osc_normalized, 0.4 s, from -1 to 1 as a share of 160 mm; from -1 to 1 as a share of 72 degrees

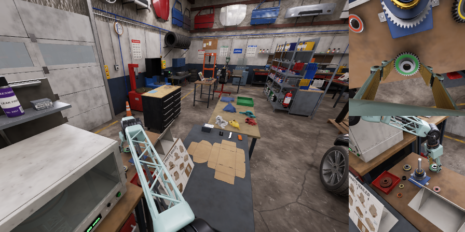R 932 -720 51, 19 -8 -98, 38 92 0, 93. Camera 18 125 989, 36 -83 -43, -92 -40 0

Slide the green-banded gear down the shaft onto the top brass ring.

[-0.100, 0.026, 0.596, -0.003, 0.002, 0.032, 0.09]
